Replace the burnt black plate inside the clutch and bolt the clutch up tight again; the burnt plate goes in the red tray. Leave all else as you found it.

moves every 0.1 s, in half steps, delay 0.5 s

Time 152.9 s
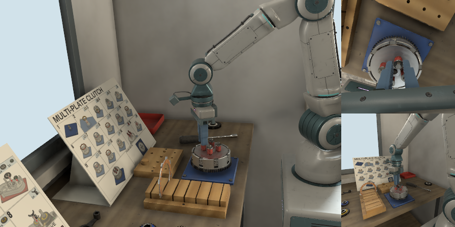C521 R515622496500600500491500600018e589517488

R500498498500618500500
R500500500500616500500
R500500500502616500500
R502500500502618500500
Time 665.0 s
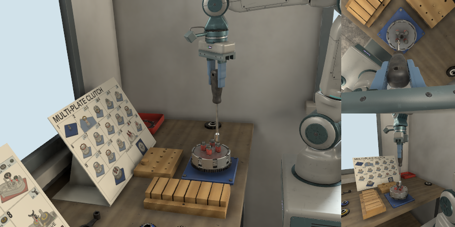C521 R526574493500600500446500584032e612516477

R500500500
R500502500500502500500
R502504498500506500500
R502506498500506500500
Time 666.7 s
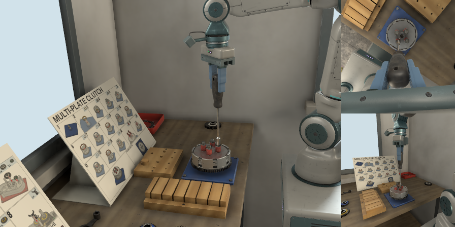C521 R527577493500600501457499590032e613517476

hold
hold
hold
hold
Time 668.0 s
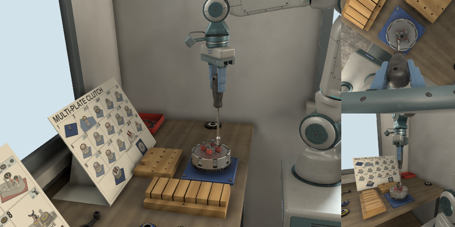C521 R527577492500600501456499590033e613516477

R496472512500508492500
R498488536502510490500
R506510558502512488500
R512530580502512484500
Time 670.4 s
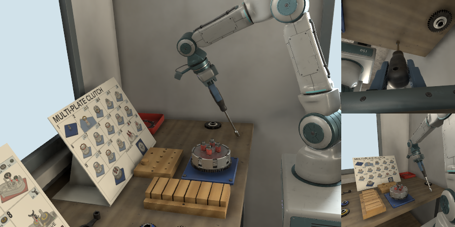C521 R534604551543590506485500599033e583522512

R452538494498500520508
R450544492496500522500
R450546492496500524500
R454552494498500524500
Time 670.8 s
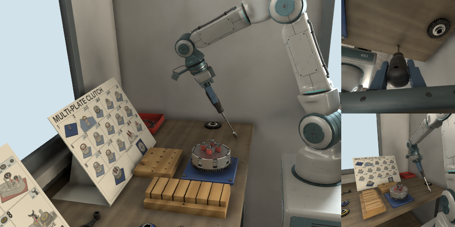C521 R529606551539592505485501599033e581522514

R458556496498500524500
R462558496498500524500
R466558496498502522500
R474558496498500516500
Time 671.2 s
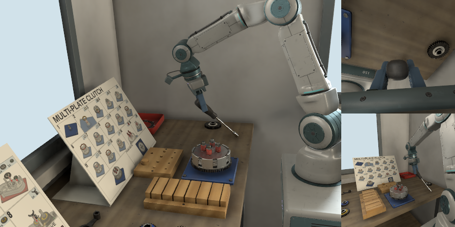C521 R519614549526597503485501599032e579524516

R480558496498500510500
R484552498
R490548498500500502500
R494540500
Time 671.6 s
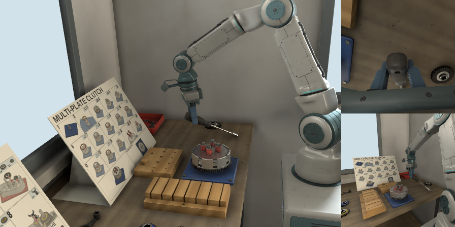C521 R509626548509600501485500599032e576526519

R496532500
R498516500
hold
R500498500500500502500
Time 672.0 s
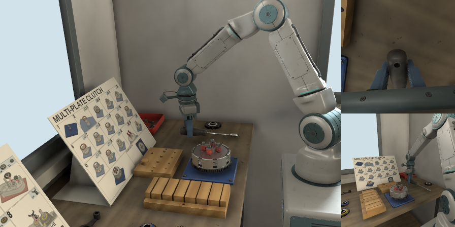C521 R505638547501600500486500599032e572529524

hold
hold
R500500500500500500520
hold
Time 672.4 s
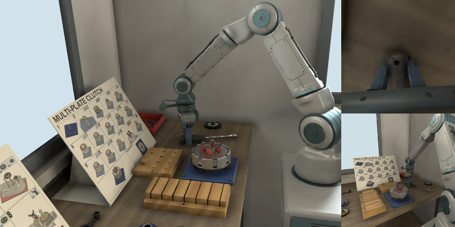C521 R504645547501600500485500599032e568532526

hold
hold
hold
hold
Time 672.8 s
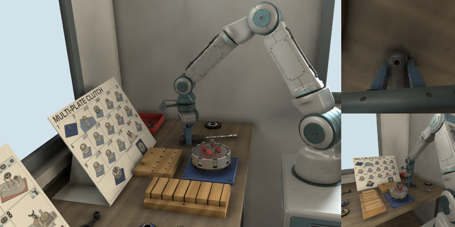C521 R504645547500600500485500599032e569532526

R500480500
R500456500
R500424500
R500402500
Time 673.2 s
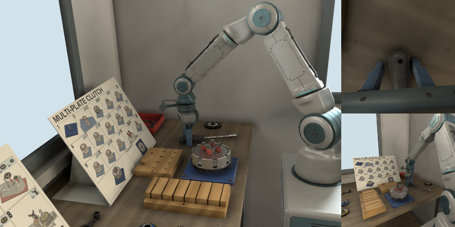C521 R504645547500600500485500599052e569532526

R500400500
R500414500
R500438500
R500460500
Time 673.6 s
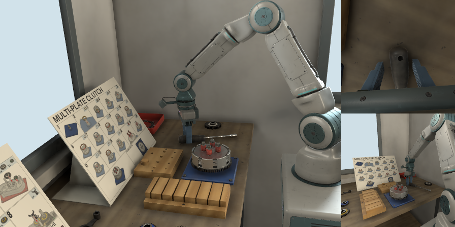C521 R504641547500600500485500599052e570530525

R500482502
R498494502
R500500500
hold
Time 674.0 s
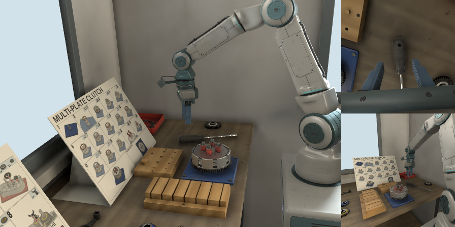C521 R504621547500600500485500599052e577525518

hold
hold
hold
hold
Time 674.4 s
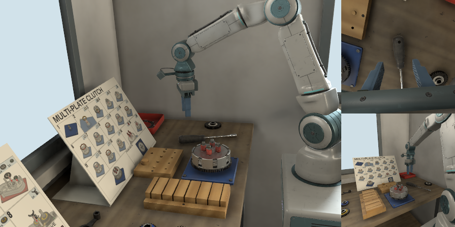C521 R503615547500600500485500599052e579524516

hold
hold
hold
hold
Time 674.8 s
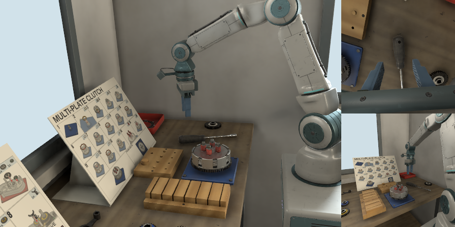C521 R504615547500600500485500599052e579524516

hold
hold
hold
hold
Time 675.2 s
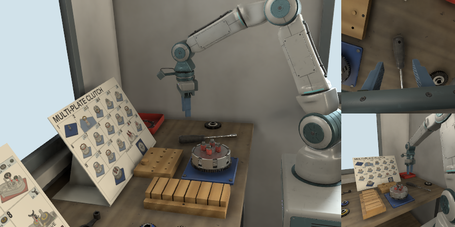C521 R504615547500600500485500599052e579524516

done
